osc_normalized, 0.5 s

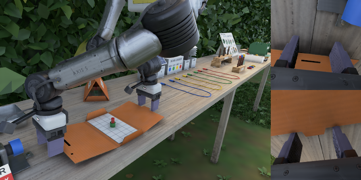R 139 109 32, -6 -1 -100, 16 -99 0, 60. L 551 173 38, 6 1 -100, 15 -99 0, 60. Base. Camera 635 655 377, -57 -74 -35, -80 60 5

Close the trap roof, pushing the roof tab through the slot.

[0.089, 0.016, 0.237, 0.000, 0.000, 0.000, -0.28, -0.114, -0.015, 0.302, 0.000, 0.000, 0.000, -0.28, 0.000, 0.000, 0.000]
